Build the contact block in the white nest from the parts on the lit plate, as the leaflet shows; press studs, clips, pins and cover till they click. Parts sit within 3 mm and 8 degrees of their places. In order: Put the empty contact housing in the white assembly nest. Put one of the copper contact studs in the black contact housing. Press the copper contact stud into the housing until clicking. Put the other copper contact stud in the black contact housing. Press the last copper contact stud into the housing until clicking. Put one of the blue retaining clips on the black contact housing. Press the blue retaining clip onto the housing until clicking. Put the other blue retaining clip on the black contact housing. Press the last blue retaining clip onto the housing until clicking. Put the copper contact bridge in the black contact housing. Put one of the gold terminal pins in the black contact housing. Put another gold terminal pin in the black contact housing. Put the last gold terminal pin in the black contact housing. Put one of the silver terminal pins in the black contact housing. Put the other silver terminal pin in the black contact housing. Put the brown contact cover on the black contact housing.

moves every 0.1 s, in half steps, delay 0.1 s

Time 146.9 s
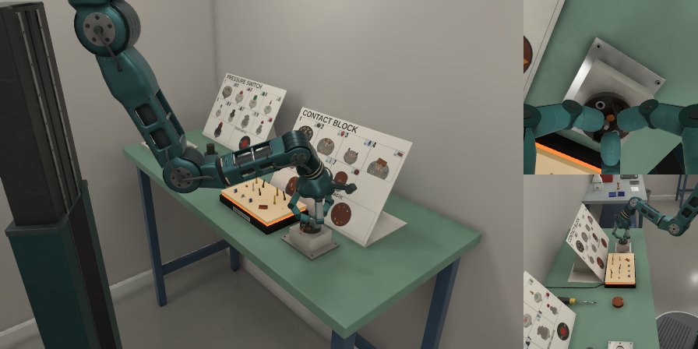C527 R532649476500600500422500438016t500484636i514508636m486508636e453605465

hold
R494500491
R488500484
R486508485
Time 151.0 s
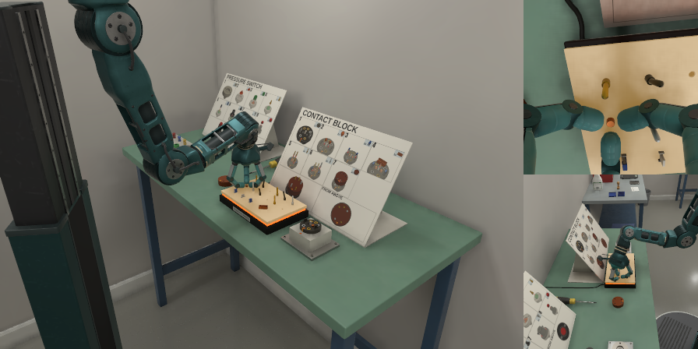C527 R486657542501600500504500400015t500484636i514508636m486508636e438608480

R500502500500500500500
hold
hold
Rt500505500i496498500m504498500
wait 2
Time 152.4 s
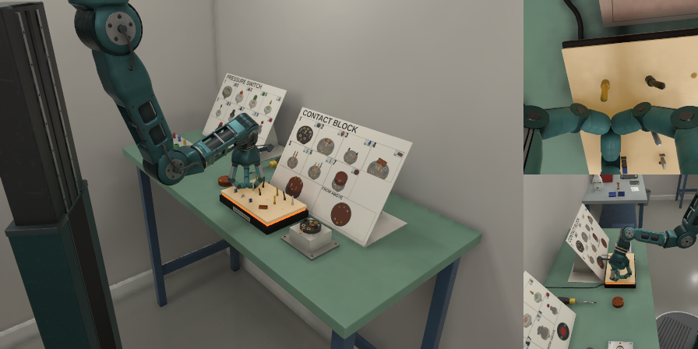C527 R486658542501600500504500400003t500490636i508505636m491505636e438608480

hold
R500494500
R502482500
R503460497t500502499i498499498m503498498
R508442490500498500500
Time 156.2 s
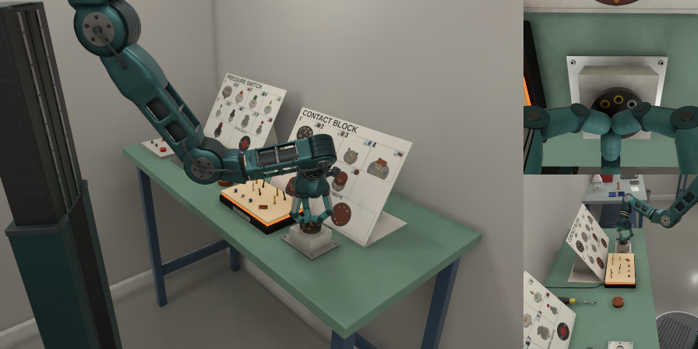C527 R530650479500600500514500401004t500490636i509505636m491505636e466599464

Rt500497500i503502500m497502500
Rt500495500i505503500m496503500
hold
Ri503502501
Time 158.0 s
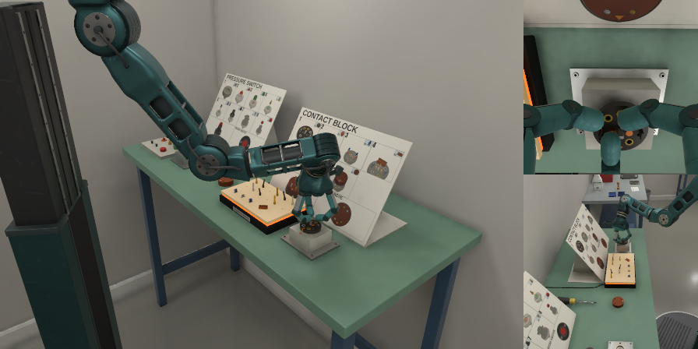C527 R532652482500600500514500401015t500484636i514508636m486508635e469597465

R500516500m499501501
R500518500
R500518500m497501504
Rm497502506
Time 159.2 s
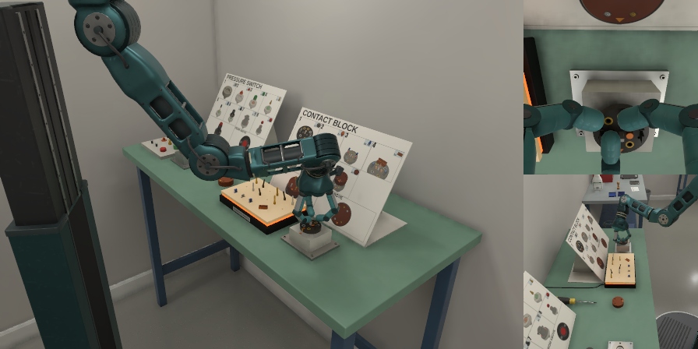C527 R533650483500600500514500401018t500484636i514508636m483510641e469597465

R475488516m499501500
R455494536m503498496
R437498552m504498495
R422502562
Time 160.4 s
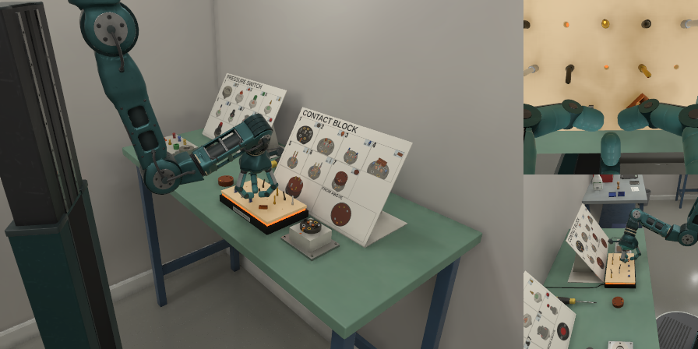C527 R491651515501600499513499401017t500484636i514508636m485509637e435610471

R488528509
R498524500
R502518500
hold
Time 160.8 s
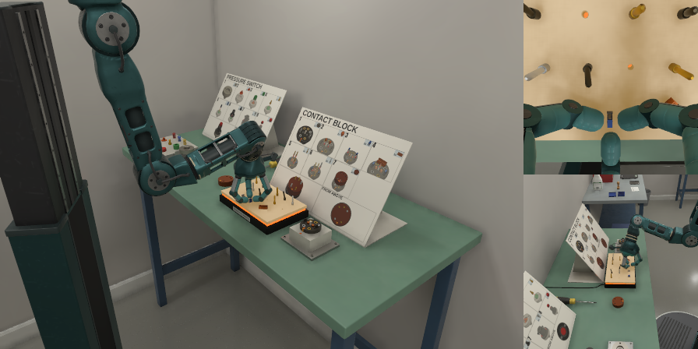C527 R490656517501600499513499401017t500484636i514508636m485509637e433610471

hold
hold
R500500500t500504500i496497500m505497499
hold
Rt500504501
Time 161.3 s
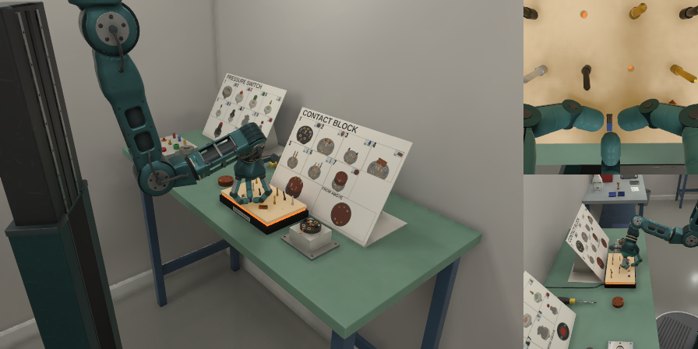C527 R490656517501600500513500401013t500486636i513507637m487507637e433610470

Rt500504501i495497500m504497500
Rt500502500m504498500
Rt500499500i495497500m502499500
Rt500502498i498499498m502499498
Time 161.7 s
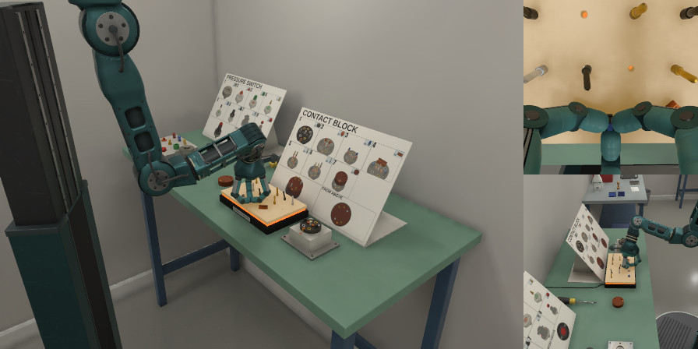C527 R490656517501600500513500401005t500489637i509505638m491505637e433610470

Rt500504497i496498495m504498496
R500496500
R500486500t500503498i497498497m502498498
R500472500
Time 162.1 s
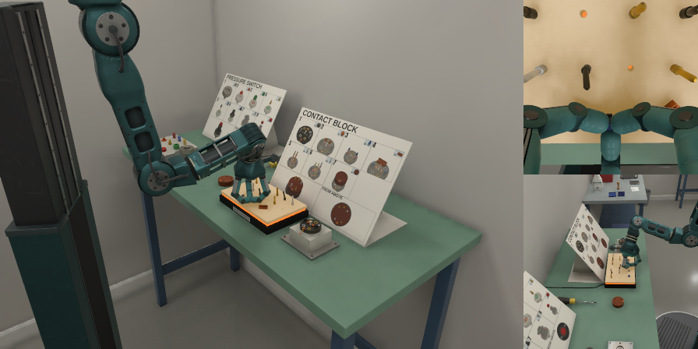C527 R490656517501600500513500401004t500489636i508505636m492505636e433610471

R500456500
R514452488
R539458464
R562474442500500502500
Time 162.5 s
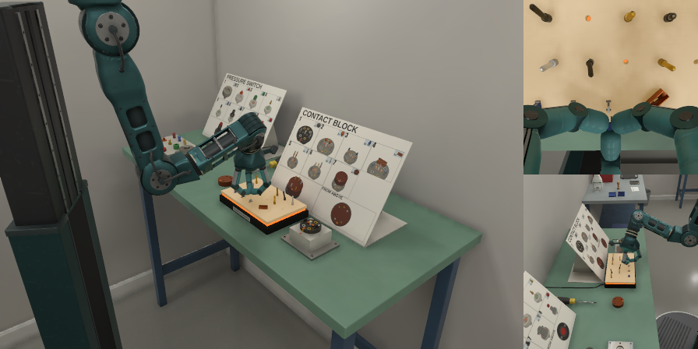C527 R492647515501600500513500401004t500489636i508505636m492505636e437610471

R575488426
R580498423
R582500420
R580500421
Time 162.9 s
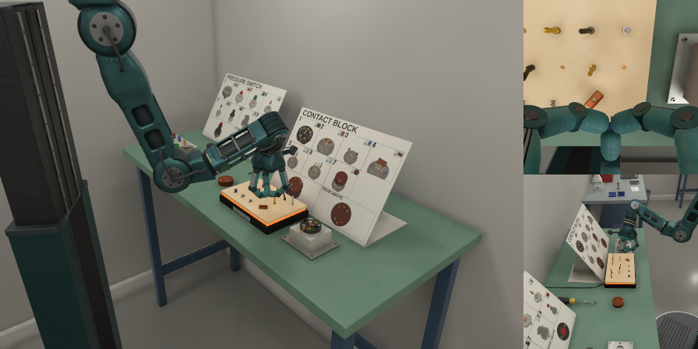C527 R507645500500600501513501401004t500489636i508505636m492505636e449607469

R580498421
R578500423t500503498i496497496m502498498
R577500426t500504498i496496496m503498498
R569502436i495496496m503497498
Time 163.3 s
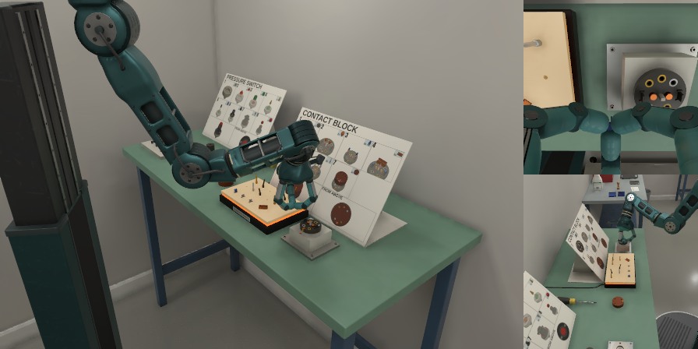C527 R524645483500600500513500401004t500489636i508505636m492505635e464601464

R555504447i495496496
R533510467i495496496
R515514484t500503498i496497497m502498499
R503512497i497497497m501498499
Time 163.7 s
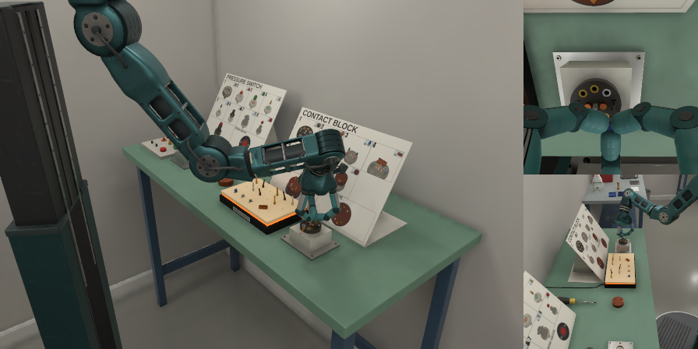C527 R534646473500600500513500401004t500489636i508505636m492505636e471596461

Ri497497497m501498499
R499502502i497497497m501498499
Ri497497497m501498499
hold
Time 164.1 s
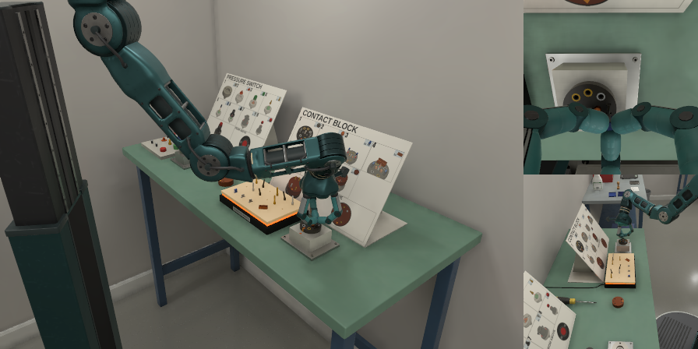C527 R534648473500600500513500401004t500489636i508505636m492505636e471596461

R500502500
R500506502i497497497m501498499
R500508502i497497497m501498499
R500510502i497497497m501498499
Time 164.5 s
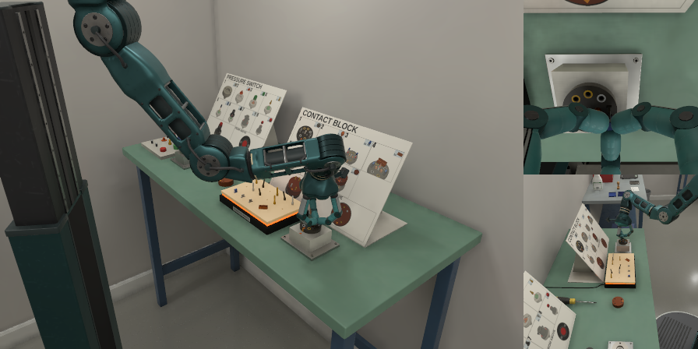C527 R534649473500600500513500401004t500489636i508505636m492505636e471596461

R500510500i497497497m501498499
R500510500i497497497m501498499
R500506500i497497497m501498499
Ri497497497m501498499
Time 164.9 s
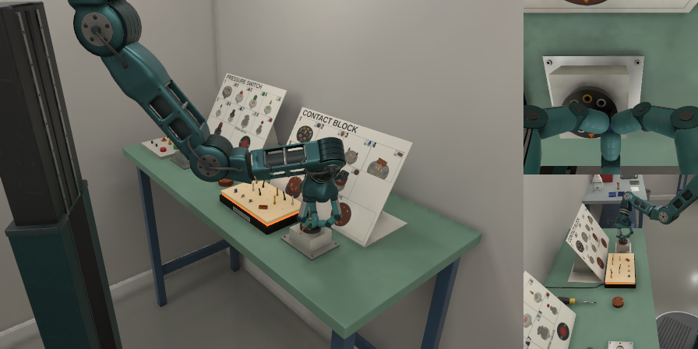C527 R534651474500600500513500401004t500489636i508505636m492505636e471596461

Ri497497497m501498499
Ri497496497m501498499
Ri497496496m501498499
Rt500501499i498498498m500499499
Rt500500501i499500500m501500500
Rt500499500i501501500m499500500
Rt500498500i502501500m498501500
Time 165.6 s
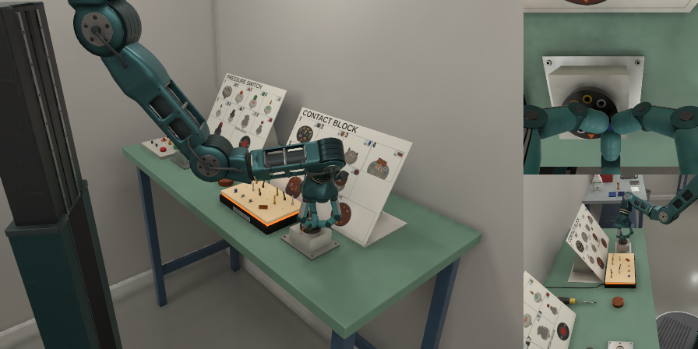C527 R534651474500600500513500401005t500488637i509505637m491505636e470596461

Rt500497499i502501500m498501500
Rt500497500i503502500m497502500
Rt500497500i504502500m496502500
hold
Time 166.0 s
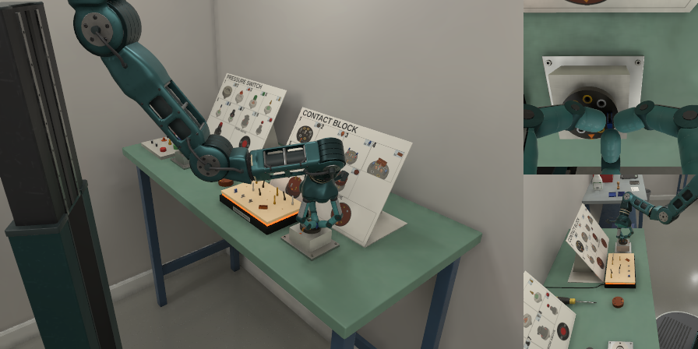C527 R534651474500600500513500401012t500485636i512507636m488507636e470596461

hold
Rm498501501
R500498500
R500494500
R500490500
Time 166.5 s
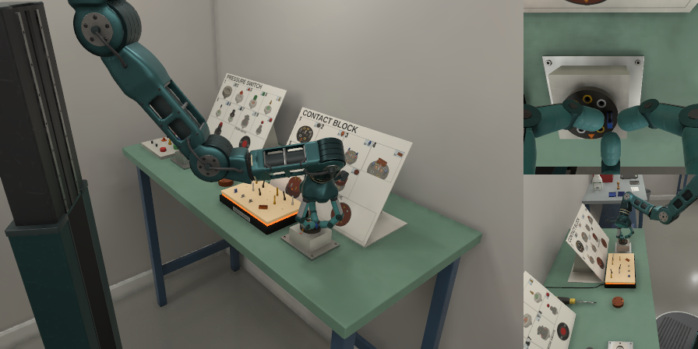C527 R534650474500600500513500401016t500484636i514508636m486508636e470596461

R500490500
R500492500
hold
hold
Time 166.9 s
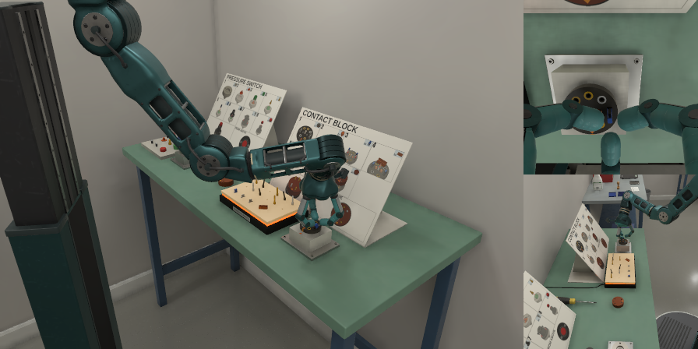C527 R534648473500600500513500401016t500484636i514508636m486508637e471596461

hold
R508500506
R515502513
R516504515
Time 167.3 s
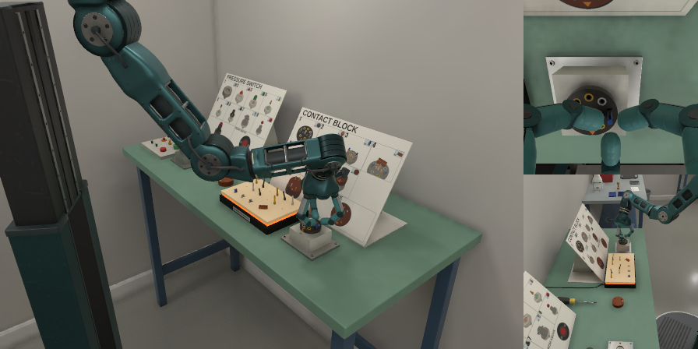C527 R535649475500600500513500401016t500484636i514508636m486508637e472595462

R513508511
R508512506
R502516501
R500518500
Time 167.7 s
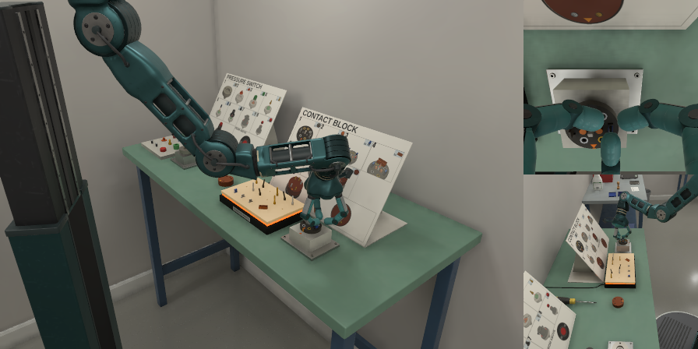C527 R537650476500600500513500401015t500484636i514508636m487508634e474594462

R500518500
R500518502m497501504
Rm497502506
Rm496502507
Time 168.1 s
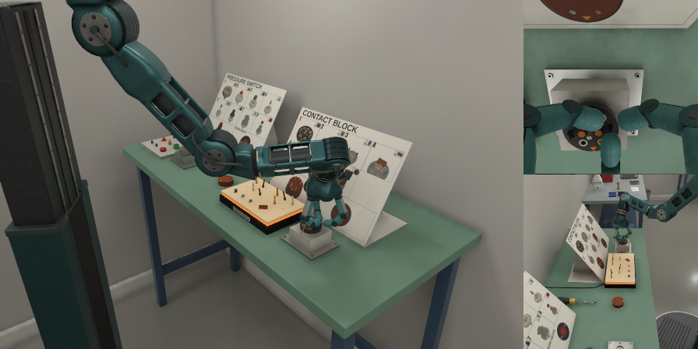C527 R537651476500600500513500401014t500484636i514508636m488507632e474594462

Rm495503508
hold
R502510501m494503509
R500504502
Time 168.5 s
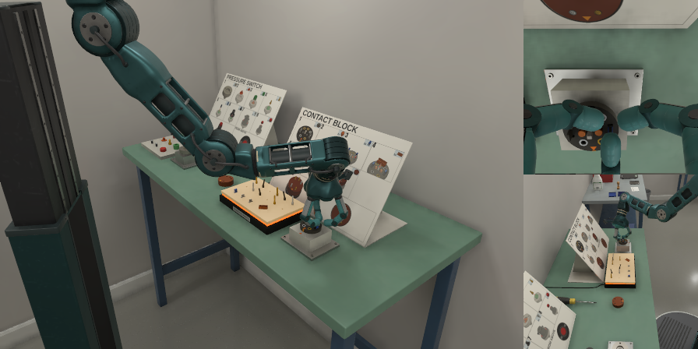C527 R537651476500600500513500401015t500484636i514508636m487507634e474594462

R500500502m494504509
R499494502
R493488506m494503506
R482484512
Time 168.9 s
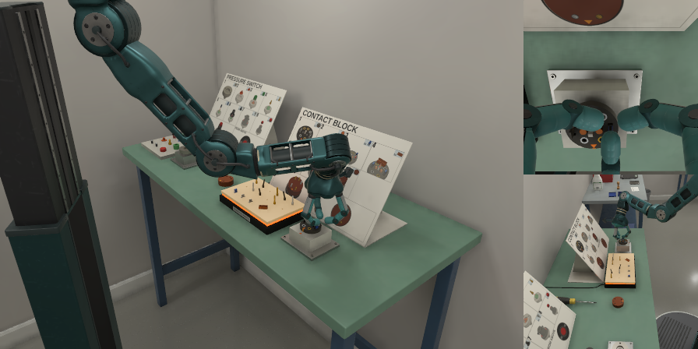C527 R537649477500600500513500401018t500484636i514508636m484509641e473594463

R459486535m497502501
R436490559m503498496
R421496573m504498495
R416500578m504498495
